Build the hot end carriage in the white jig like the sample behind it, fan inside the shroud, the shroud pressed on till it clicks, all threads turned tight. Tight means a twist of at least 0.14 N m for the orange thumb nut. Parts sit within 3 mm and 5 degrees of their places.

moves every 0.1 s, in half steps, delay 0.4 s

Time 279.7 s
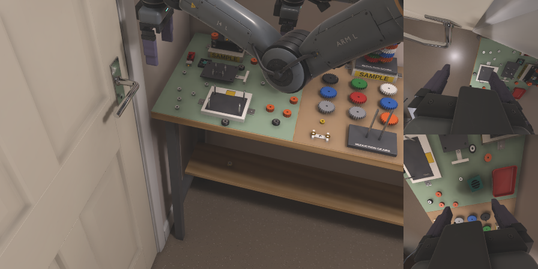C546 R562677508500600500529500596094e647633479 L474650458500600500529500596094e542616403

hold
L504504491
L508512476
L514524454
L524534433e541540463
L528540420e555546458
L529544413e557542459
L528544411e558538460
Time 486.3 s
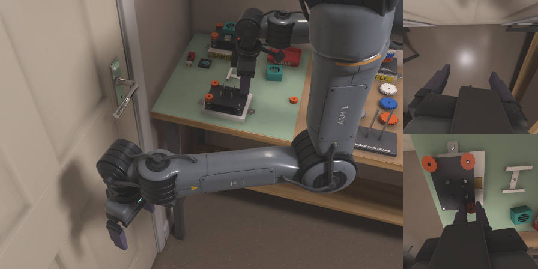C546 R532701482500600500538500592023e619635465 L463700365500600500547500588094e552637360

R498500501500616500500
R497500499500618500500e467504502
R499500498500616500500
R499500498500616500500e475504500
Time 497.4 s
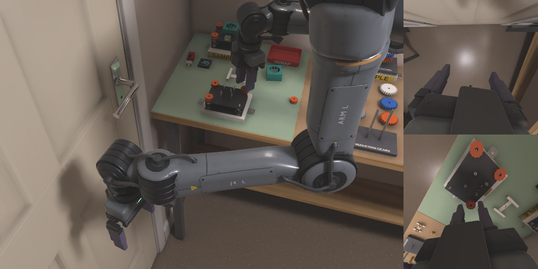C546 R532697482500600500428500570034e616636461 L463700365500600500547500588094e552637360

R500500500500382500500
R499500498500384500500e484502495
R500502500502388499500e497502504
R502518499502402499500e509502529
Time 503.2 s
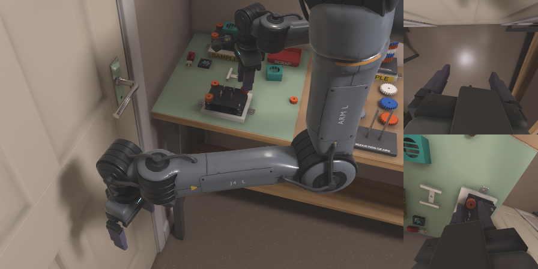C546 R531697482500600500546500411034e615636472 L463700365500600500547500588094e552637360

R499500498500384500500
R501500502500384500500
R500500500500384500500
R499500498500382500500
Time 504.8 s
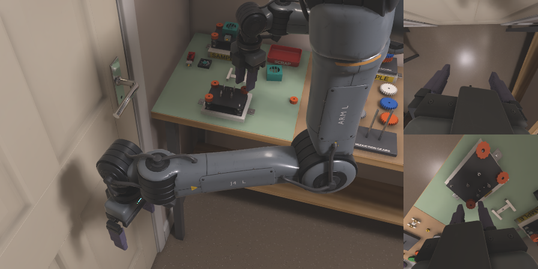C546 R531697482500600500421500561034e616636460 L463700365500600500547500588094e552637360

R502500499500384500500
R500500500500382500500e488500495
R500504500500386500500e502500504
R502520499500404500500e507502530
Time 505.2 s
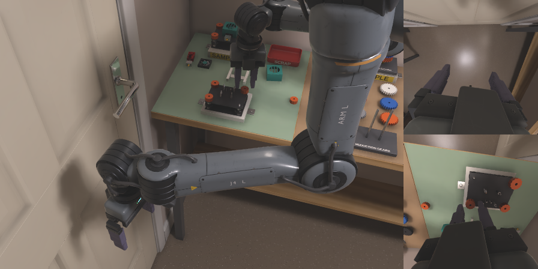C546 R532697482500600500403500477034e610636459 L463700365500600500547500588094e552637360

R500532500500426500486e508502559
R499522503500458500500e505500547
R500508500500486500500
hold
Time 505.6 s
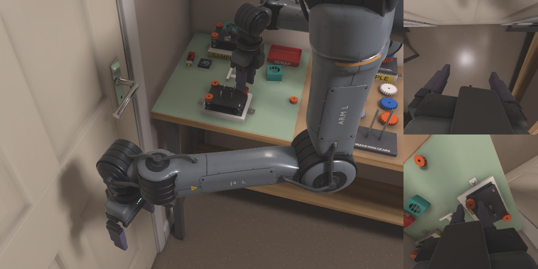C546 R532697482500600500445500417034e609637459 L463700365500600500547500588094e552637360

hold
hold
R500500500500500500495
hold
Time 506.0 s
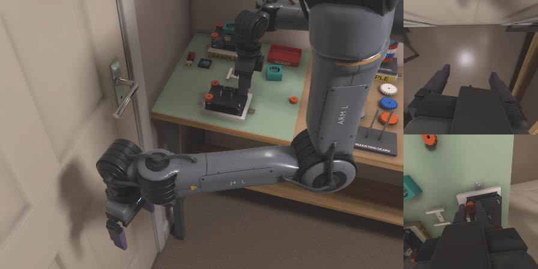C546 R531701482500600500469500405024e610637468 L463700365500600500547500588094e552637360

hold
R500500500500530500500
R500500500500564500500
R499500498500590500500
R499500498500608500500
R499500498500616500500
R499500498500616500500
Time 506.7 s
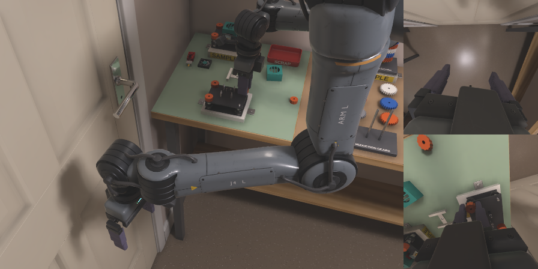C546 R532701482500600500448500415024e611637467 L463700365500600500547500588094e552637360

R499500498500616500500
R499500498500618500500
R499500498500618500500
R498500496500616500500
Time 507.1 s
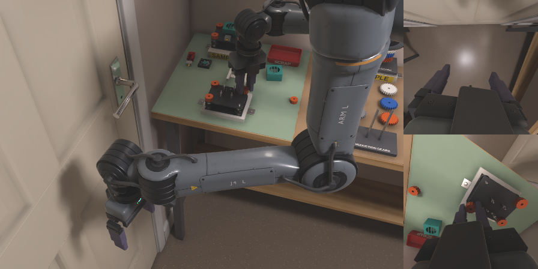C546 R532701482500600500401500483024e616636465 L463700365500600500547500588094e552637360

R496500497500616500500
R497500499498616501500
R497500499499618503500
R497500499501618502500
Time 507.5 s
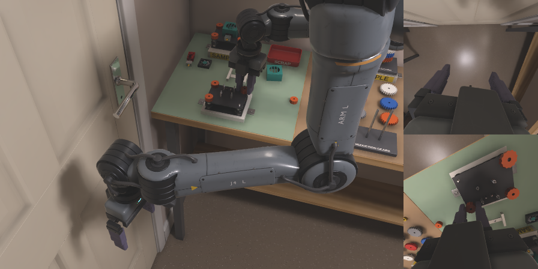C546 R532701482500600500426500567024e619635465 L463700365500600500547500588094e552637360

R497500499500616500500
R497500499500616500500
R497500499500616500500
R497500499500616500500
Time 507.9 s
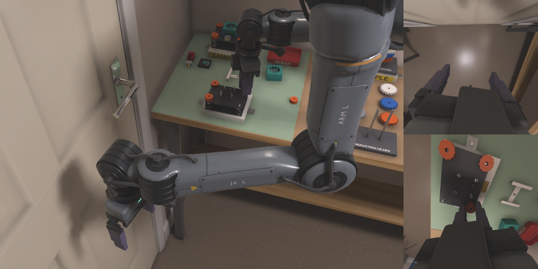C546 R532701482500600500506500600024e620635465 L463700365500600500547500588094e552637360

R497500499500616500500
R497500499500618500500
R498500501500618500500
R498500501500616500500
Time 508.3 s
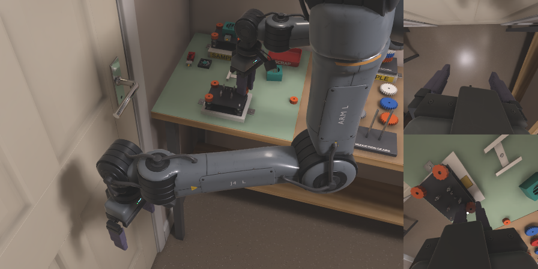C546 R532701482500600500581500558024e618636465 L463700365500600500547500588094e552637360

R500500500500616500500
R500500500500616500500
R499500498500616500500e477502503
R500500500500616500500e490502503
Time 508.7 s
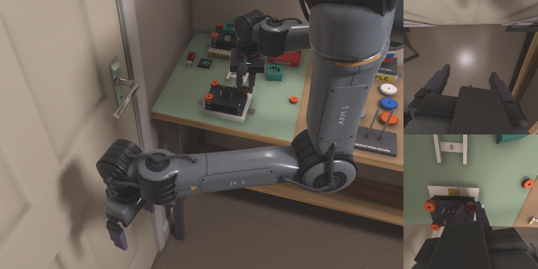C546 R532701482500600500596500472024e614636465 L463700365500600500547500588094e552637360

R500500500500616500500e497500504
R500500500500614500500e501498502
R500500500499598498500e502498504
R500500500500576500500
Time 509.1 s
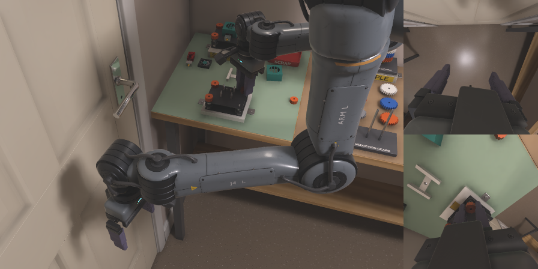C546 R532701482500600500539500408024e609637465 L463700365500600500547500588094e552637360

R500500500500542500500
R500500500500516500500
hold
hold
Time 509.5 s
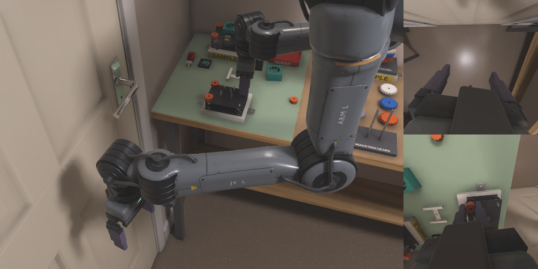C546 R531702482500600500468500405024e609637464 L463700365500600500547500588094e552637360

R499500498500500500510
hold
hold
hold
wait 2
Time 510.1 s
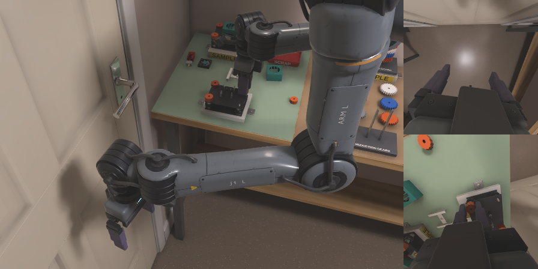C546 R531702482500600500462500408023e608637465 L463700365500600500547500588094e552637360

R503492501e512500519
R503478501500496500500e521498545
R513476502500474500504e530496545
R522484502500440500500e541494517
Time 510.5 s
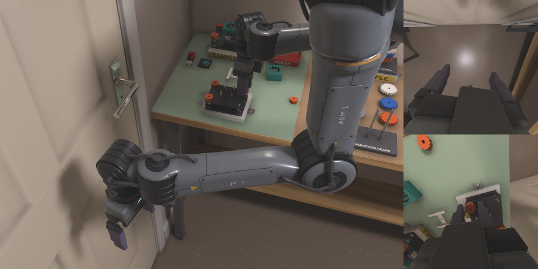C546 R531702482500600500462500408033e608637464 L463700365500600500547500588094e552637360

R538494498499414498500
R553502502500404500500
R559506505498402501500
R559508501498402501500
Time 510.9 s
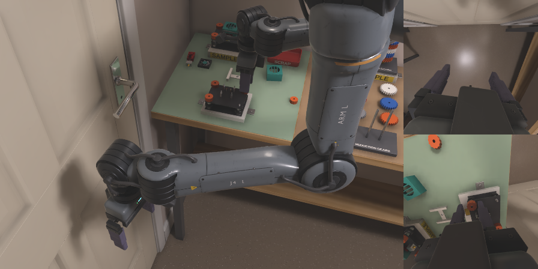C546 R534697482500600500484500401033e615636472 L463700365500600500547500588094e552637360

R554510503500402500500
R553510502500402500500
R554508503500400500500
R557510502500400500500
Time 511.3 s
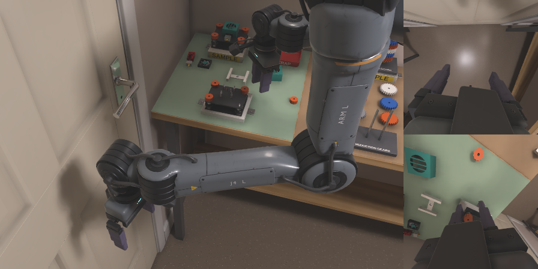C546 R545698483500600500547500412037e626634466 L463700365500600500547500588094e552637360

R560512502501402502500
R560514502501402502500
R551514503500410500500
R535510502500420500500
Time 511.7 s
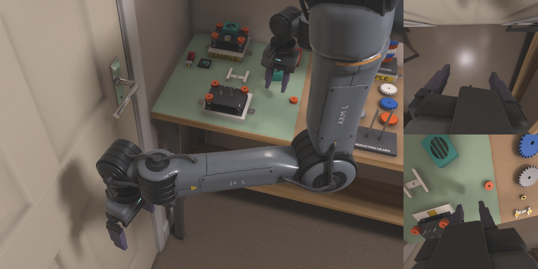C546 R558700483500600500597500477037e640626453 L463700365500600500547500588094e552637360

R521508500500440500500
R512508501500462500500
R504508500500482500500
R500504500500494500500
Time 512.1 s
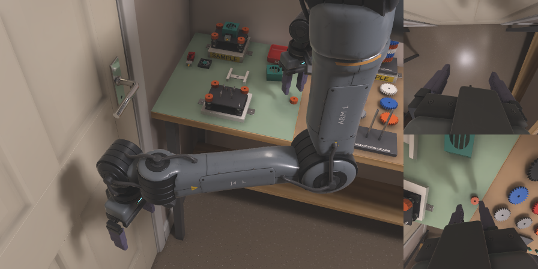C546 R569703484500600500590500544037e647620445 L463700365500600500547500588094e552637360

hold
hold
hold
R500512500e499504512
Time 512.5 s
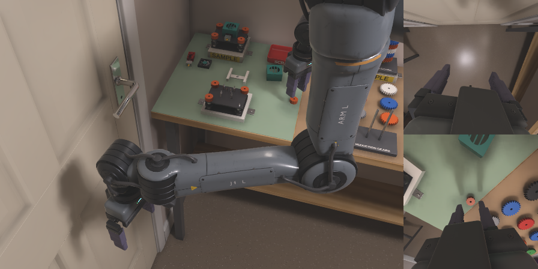C546 R571705484500600500580500560037e648620446 L463700365500600500547500588094e552637360

R500524500e497506515
R500530500
R499532498
R500526500
R500516500500500500483
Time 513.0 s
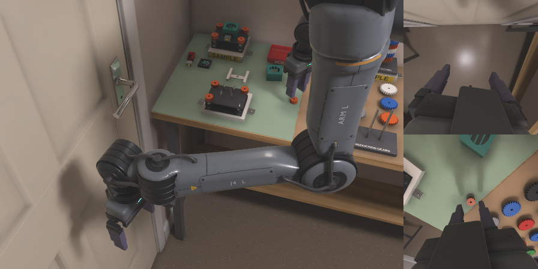C546 R571706484500600500580500560037e648620447 L463700365500600500547500588094e552637360

R500508500
hold
hold
hold
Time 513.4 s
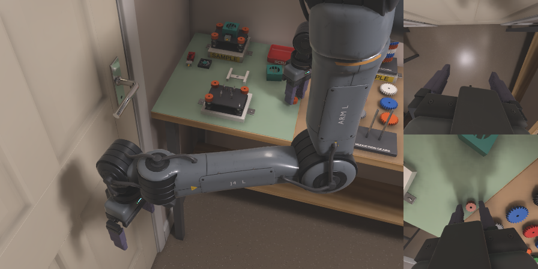C546 R571712484500600500580500560037e647622450 L463700365500600500547500588094e552637360

hold
R500496500
R496484497500498500495
R492474497500492500500
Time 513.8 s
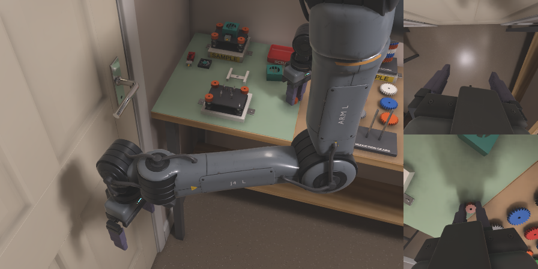C546 R571713484500600500580500560024e647622450 L463700365500600500547500588094e552637360

R486474494500462500500
R479478491500428500500
R472480490500410500500
R463480486499406498500
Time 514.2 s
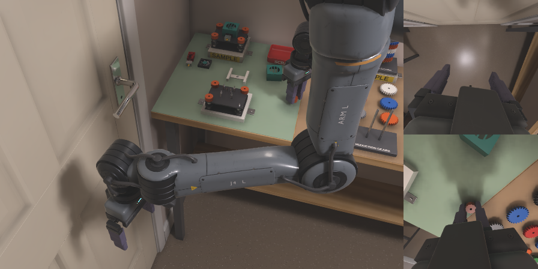C546 R570711483500600500579500561023e647621450 L463700365500600500547500588094e552637360

R457482482499406498500
R454486481500406500500
R458488481498404501500
R460488485498404501500
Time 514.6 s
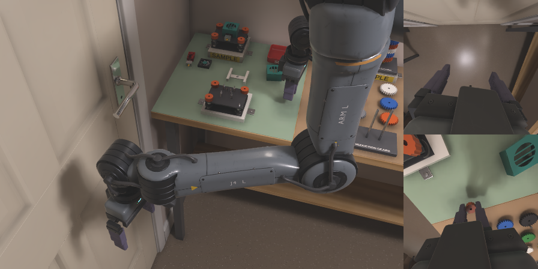C546 R564705481500600500527500596023e647624460 L463700365500600500547500588094e552637360

R461488482500406500500
R460488485500406500500
R460488485499404498500
R461488482499404498500
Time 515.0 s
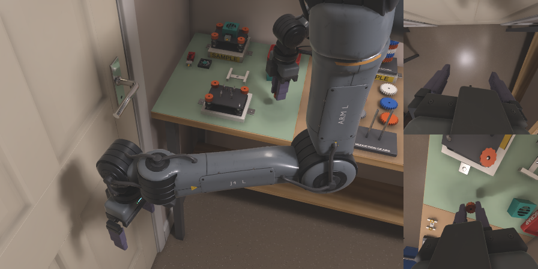C546 R554702477500600500455500589023e639628465 L463700365500600500547500588094e552637360

R461490482500406500500
R460490485500406500500
R460488485500404500500e453510475
R461488482500404500500e464506478
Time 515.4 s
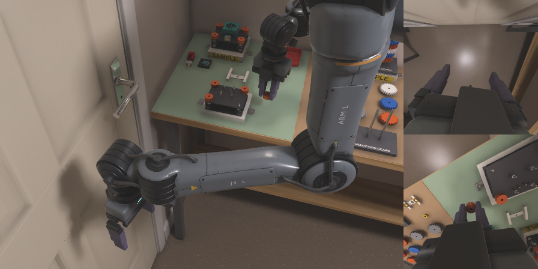C546 R546699473500600500407500536023e627633464 L463700364500600500547500588094e552637360

R464488483500406500500e467504484
R461488486500408500500e467504488
R466490486500418500500e471502493
R473492487500432500500e477502494
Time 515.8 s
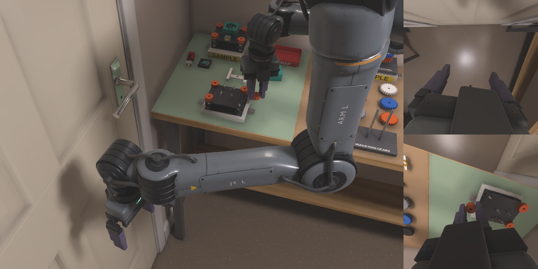C546 R538697470500600500404500473023e618635461 L463700365500600500547500588094e552637360

R483494493500452500500
R488496495500470500500
R495498498500486500500
R498500501500496500500
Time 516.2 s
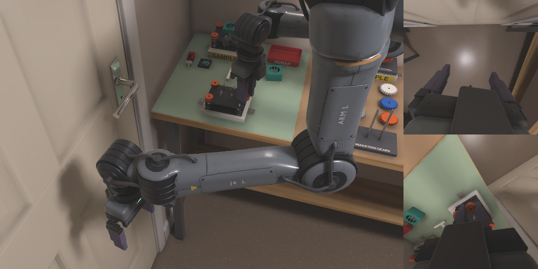C546 R530695467500600500445500417023e609636457 L463700365500600500547500588094e552637360

hold
R500500500
R500502500
R496512502
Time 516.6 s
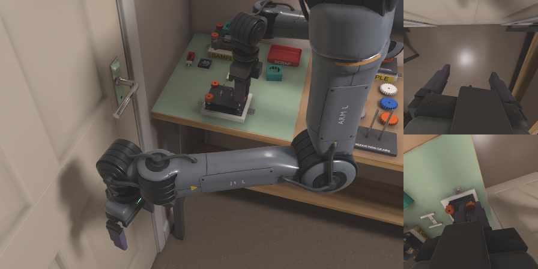C546 R528694466500600500457500410023e607636456 L463700365500600500547500588094e552637360

R491524505
R493524504
R498518501
R502512499
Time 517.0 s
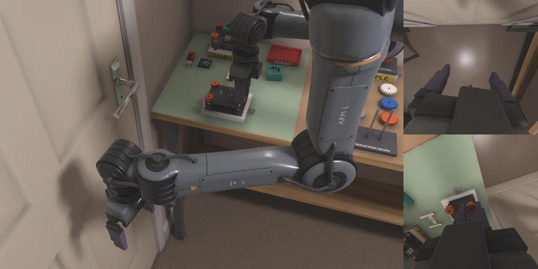C546 R528695466500600500457500410023e607636457 L463700365500600500547500588094e552637360

R500510500
R500506500
R500504500498504501500
R500502500500530500500
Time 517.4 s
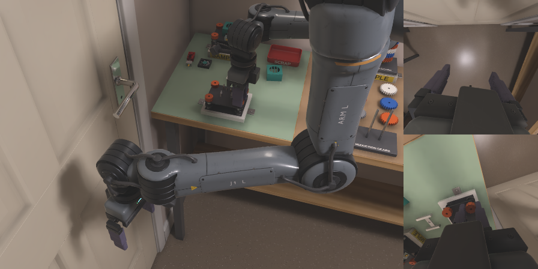C546 R527700467500600500457500410023e607637466 L463700365500600500547500588094e552637360

R500502500500560500500
R500502500500588500500
R500502500500608500500
R500502500500618500500
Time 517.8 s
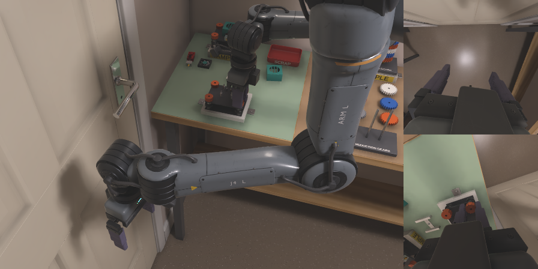C546 R527700467500600500449500414023e608637467 L463700365500600500547500588094e552637360

R500502500500620500500
R500502500500620500500
R500502500500620500500
R500502500500618500500
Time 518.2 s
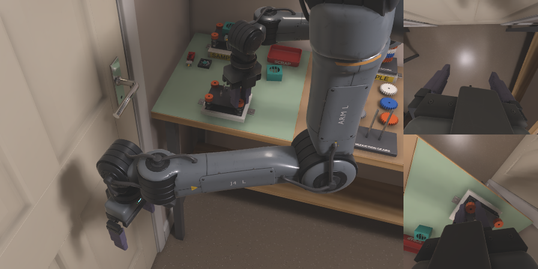C546 R527700467500600500404500473023e613637467 L463700365500600500547500588094e552637360

R500502500500618500500
R500502500500620500500
R500502500500620500500
R500502500500620500500
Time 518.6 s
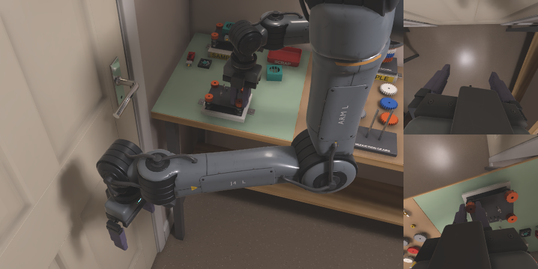C546 R527700467500600500419500558023e616636468 L463700365500600500547500588094e552637360

R500502500500618500500
R500502500500618500500
R500502500500620500500
R500502500500620500500
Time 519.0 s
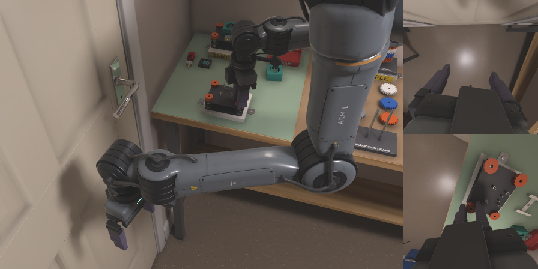C546 R527700467500600500495500600023e617636469 L463700365500600500547500588094e552637360

R500502500500620500500
R499502498500618500500
R499502498500618500500
R500502500500620500500
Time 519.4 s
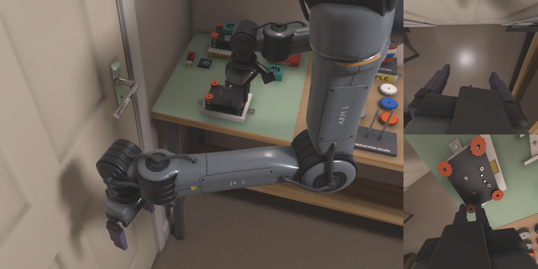C546 R527701467500600500575500566023e615636469 L463700365500600500547500588094e552637360

R500502500500620500500
R500502500500618500500
R499502498500618500500
R499502498500618500500e486500491
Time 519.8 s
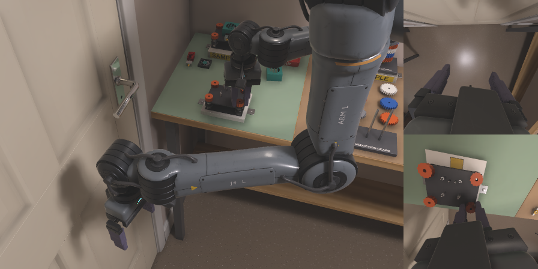C546 R527701467500600500598500483023e611637470 L463700365500600500547500588094e552637360

R499502498500618500500e501500493
R500502500500620500500e502500495
R500502500500616500500e498502496
R500502500500598500500e498500496
